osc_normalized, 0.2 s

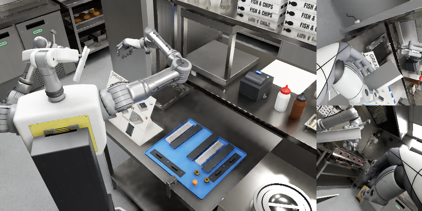R 682 -305 1230, 21 58 -78, 26 74 62, 14, tips 16 36 135, 26 66 135, 7 66 135, -11 44 71. L 618 -78 1290, -57 -82 -13, -57 28 77, 37, tips 14 -24 134, 25 -76 135, 7 -77 135, -11 -47 60. Base. Camera -872 -223 2113, 75 -14 -65, -22 -97 -5

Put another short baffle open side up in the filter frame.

[-0.036, 0.185, 0.231, 0.066, -0.014, 0.135, 0.73, 0.000, 0.000, 0.000, 0.000, 0.000, 0.000, 0.000, 0.000, 0.000, 0.000, 0.000, 0.000, 0.042, -0.033, 0.033, -0.116, 0.179, 0.072, 0.58, 0.000, 0.000, 0.000, 0.000, 0.000, 0.000, 0.000, 0.000, 0.000, 0.000, 0.000, 0.000, 0.000, 0.000, 0.000]
